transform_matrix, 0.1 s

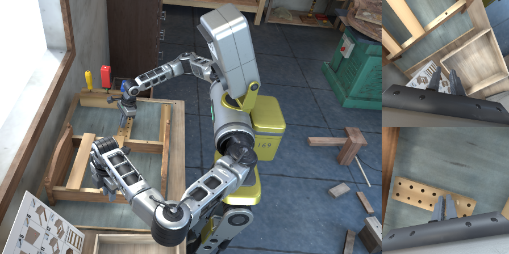R 467 -336 55, 22 12 -97, 48 -88 0, 6. L 432 224 261, 0 0 -100, -69 72 0, 22. Base. Camera 285 884 1166, -9 -74 -67, -99 2 11
right matrix: 0.849 0.482 0.215 0.467 0.468 -0.876 0.116 -0.336 0.245 0.002 -0.970 0.055; gripper: 0.006
left matrix: -0.723 -0.690 0.000 0.432 -0.690 0.723 0.001 0.224 -0.001 0.001 -1.000 0.261; gripper: 0.022
base: 0.000 0.000 0.000

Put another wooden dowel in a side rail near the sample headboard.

right matrix: 0.849 0.482 0.215 0.467 0.468 -0.876 0.116 -0.336 0.244 0.002 -0.970 0.065; gripper: 0.000
